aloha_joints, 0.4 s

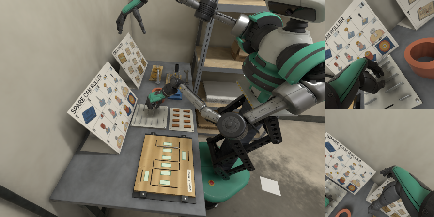R joints 106 24 -77 55 -107 82 -150, 656 -160 432, -3 1 -100, 100 0 -3, 96, tips 15 -12 123, 21 106 124, 4 106 125, -13 107 122, -28 104 102. L joints 48 13 -65 83 10 -71 58, 548 -33 57, 9 0 -100, -99 8 -9, 11, tips 15 -33 124, 23 -60 125, 6 -60 125, -10 -40 66, -22 -39 59. Torso joints 364. Base. Camera 506 624 657, -1 -73 -68, -100 -1 3
[0.832, 0.218, -1.132, 1.440, 0.182, -1.233, 1.016, 0.12, 0.015, -0.033, 0.124, 0.023, -0.060, 0.125, 0.006, -0.060, 0.125, -0.010, -0.040, 0.066, -0.022, -0.039, 0.059, 1.851, 0.420, -1.351, 0.957, -1.870, 1.431, -2.617, 1.00, 0.015, -0.012, 0.123, 0.021, 0.106, 0.124, 0.004, 0.106, 0.125, -0.013, 0.107, 0.122, -0.028, 0.104, 0.102, 0.364, 0.000, 0.000, 0.000]

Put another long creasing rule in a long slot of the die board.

[0.815, 0.198, -1.144, 1.388, 0.153, -1.193, 1.031, 0.12, 0.015, -0.033, 0.124, 0.023, -0.060, 0.125, 0.006, -0.060, 0.125, -0.010, -0.040, 0.065, -0.022, -0.040, 0.059, 1.850, 0.421, -1.350, 0.957, -1.869, 1.431, -2.618, 1.00, 0.015, -0.012, 0.123, 0.021, 0.106, 0.124, 0.004, 0.106, 0.125, -0.013, 0.107, 0.122, -0.028, 0.104, 0.102, 0.364, 0.000, 0.000, 0.000]
